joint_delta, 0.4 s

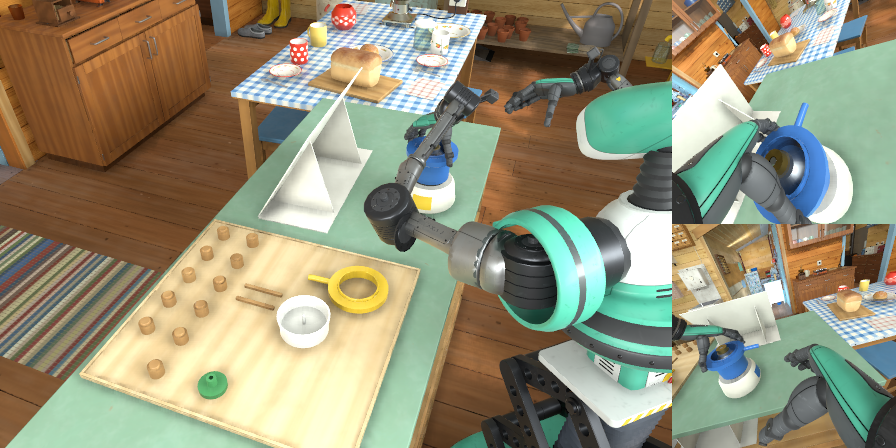R joints 76 40 -30 67 -78 80 -172, 636 -200 201, -28 71 -65, 92 39 4, 96, tips 15 -12 123, 21 106 124, 4 106 125, -13 107 122, -28 104 102. L joints 89 27 -61 91 45 -92 57, 634 76 148, 0 -3 -100, -100 -10 0, 96, tips 15 24 117, 22 -116 118, 5 -116 120, -12 -113 119, -28 -108 100. Torso joints 166. Base. Camera -385 715 858, 73 -27 -63, -35 -94 0

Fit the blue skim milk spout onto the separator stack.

R501499500498500500499500t500500500 L490501496500493509503500t496484505i498514505m501509502r501511503l500500500 B500500500
